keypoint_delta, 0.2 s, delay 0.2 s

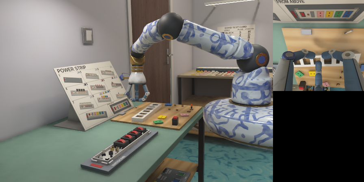R -8 276 1182, -5 100 -4, 85 6 52, 20, tips 0 -18 133, 16 9 133, -15 9 133. Base. Camera 348, -1 19 98, 100 4 0

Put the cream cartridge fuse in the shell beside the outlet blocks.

R500506569482499530502501488t500500500i500500500m500500500 B500500500
